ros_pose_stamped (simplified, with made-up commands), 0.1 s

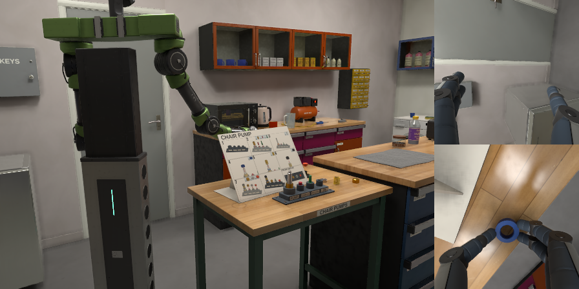R 440 -673 22, 0 0 -100, 33 95 0, 31, tips 0 -25 145, 12 24 146, -12 23 146. L 527 410 368, 87 37 -34, -31 -14 -94, 126, tips 0 75 145, 12 -74 147, -12 -74 147. Base. Camera -1398 -532 537, 98 7 -19, 7 -100 -2
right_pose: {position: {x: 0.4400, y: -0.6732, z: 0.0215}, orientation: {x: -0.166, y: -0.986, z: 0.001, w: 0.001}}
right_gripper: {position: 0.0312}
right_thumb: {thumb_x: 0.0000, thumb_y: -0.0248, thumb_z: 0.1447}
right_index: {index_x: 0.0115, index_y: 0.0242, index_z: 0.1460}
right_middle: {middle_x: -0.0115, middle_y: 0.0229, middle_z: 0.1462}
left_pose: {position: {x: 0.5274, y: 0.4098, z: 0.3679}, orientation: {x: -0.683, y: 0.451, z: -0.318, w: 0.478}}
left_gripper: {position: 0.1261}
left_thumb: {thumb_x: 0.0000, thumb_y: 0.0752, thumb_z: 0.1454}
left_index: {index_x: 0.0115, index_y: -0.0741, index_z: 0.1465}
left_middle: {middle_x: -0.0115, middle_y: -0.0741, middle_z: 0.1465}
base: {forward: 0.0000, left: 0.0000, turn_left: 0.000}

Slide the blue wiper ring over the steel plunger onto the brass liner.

right_pose: {position: {x: 0.4421, y: -0.6505, z: 0.0424}, orientation: {x: -0.148, y: -0.989, z: 0.001, w: 0.002}}
right_gripper: {position: 0.0162}
right_thumb: {thumb_x: 0.0000, thumb_y: -0.0203, thumb_z: 0.1436}
right_index: {index_x: 0.0115, index_y: 0.0211, index_z: 0.1453}
right_middle: {middle_x: -0.0115, middle_y: 0.0196, middle_z: 0.1454}
left_pose: {position: {x: 0.5273, y: 0.4098, z: 0.3680}, orientation: {x: -0.683, y: 0.451, z: -0.319, w: 0.478}}
base: {forward: 0.0000, left: 0.0001, turn_left: 0.000}
